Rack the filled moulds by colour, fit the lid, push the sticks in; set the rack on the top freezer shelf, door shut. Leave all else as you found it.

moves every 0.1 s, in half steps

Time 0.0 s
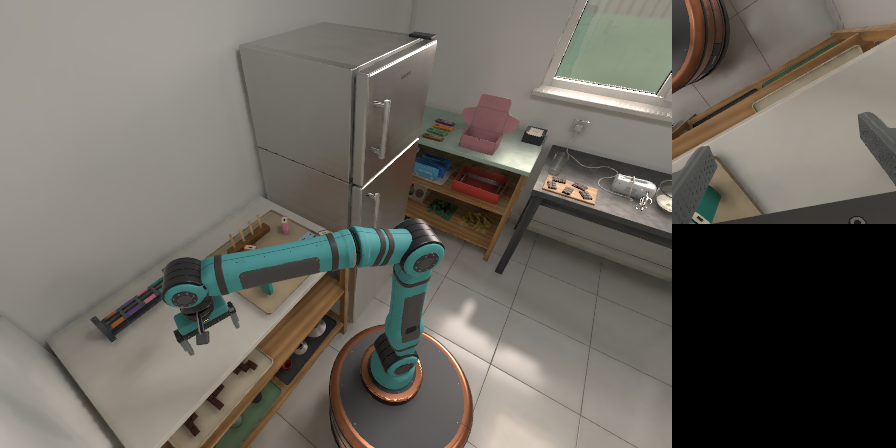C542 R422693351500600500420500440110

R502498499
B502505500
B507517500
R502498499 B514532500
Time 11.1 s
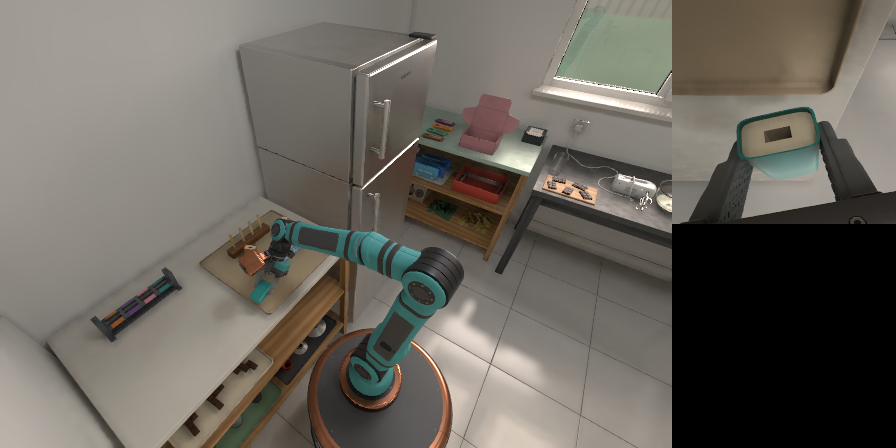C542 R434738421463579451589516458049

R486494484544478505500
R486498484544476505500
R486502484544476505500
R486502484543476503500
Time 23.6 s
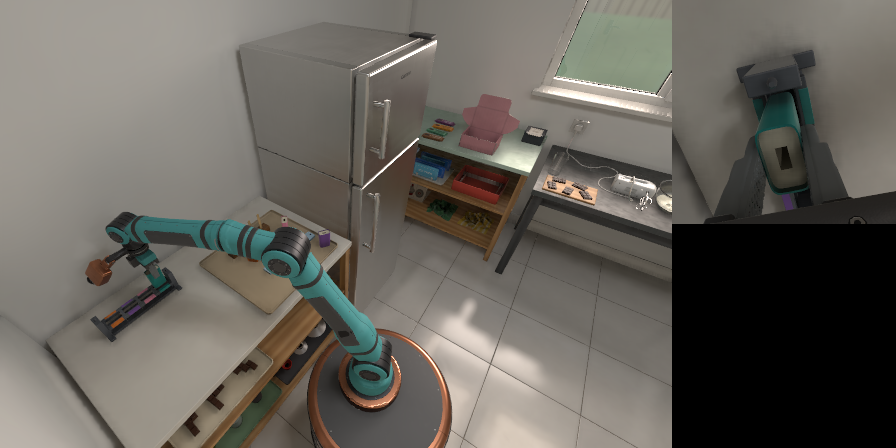C542 R332733435500600500581500441027

R504556498
R502550499
R503542501500500500525
R503526501
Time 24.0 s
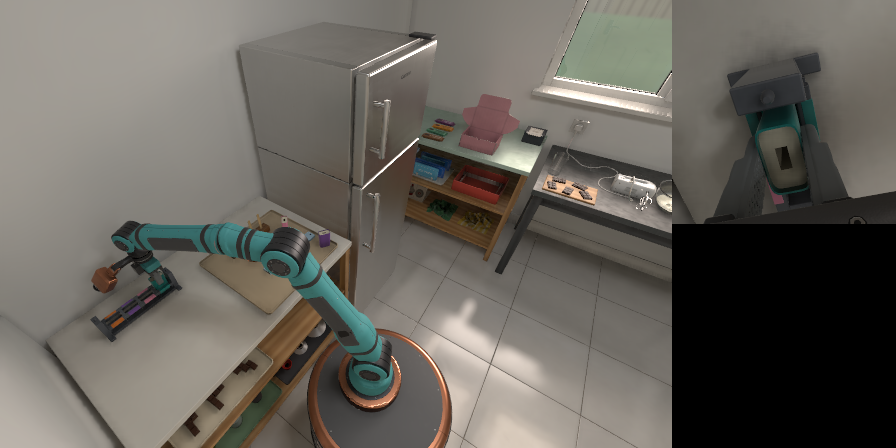C542 R332742435500600500581500441035

hold
hold
hold
hold
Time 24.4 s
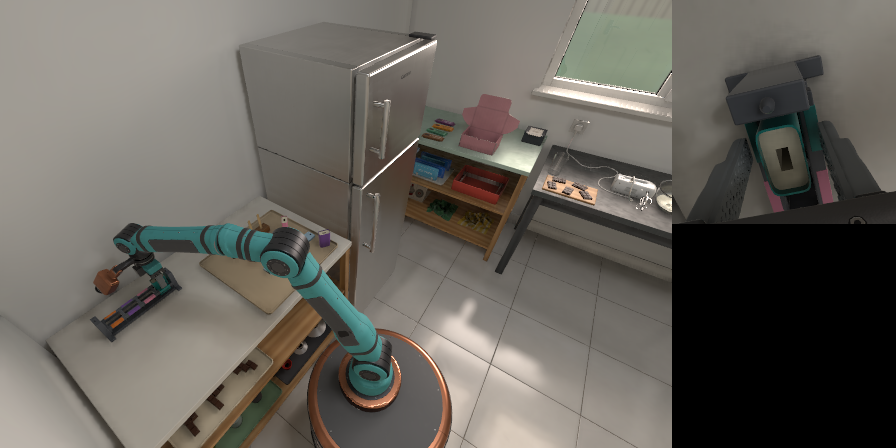C542 R332744435500600500581500441052

hold
R502480499
R502460499
R502430499
R508414503500498500505
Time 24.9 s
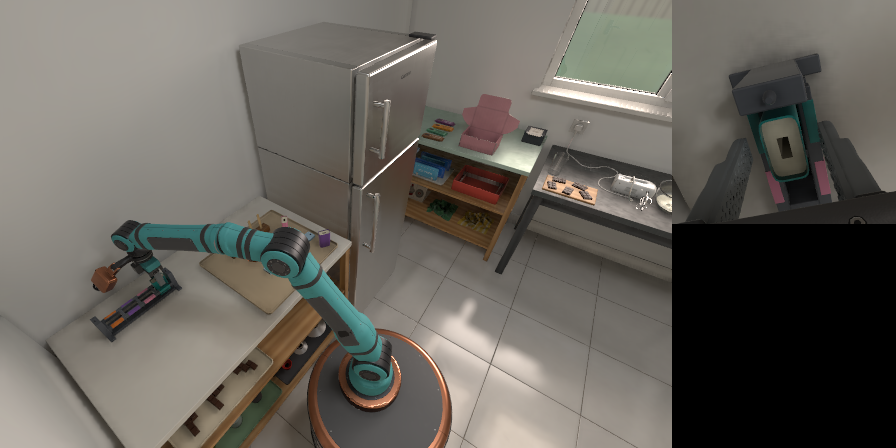C542 R332740435500600500581500441052

R534414522500494500500
R563426544500488500500
R592446565500482500500
R605462576500478500500
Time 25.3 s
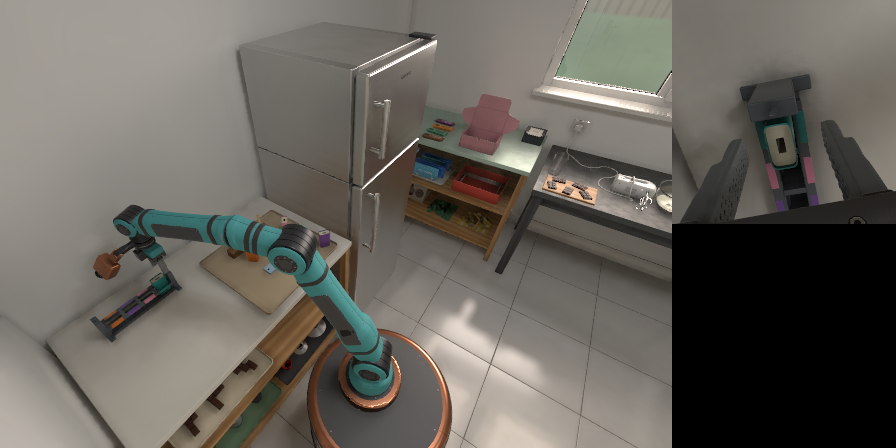C542 R340727441500600500584500446057

R612478580500476500500
R613486584500476500500
R615490583500478500500
R615492583500478500500
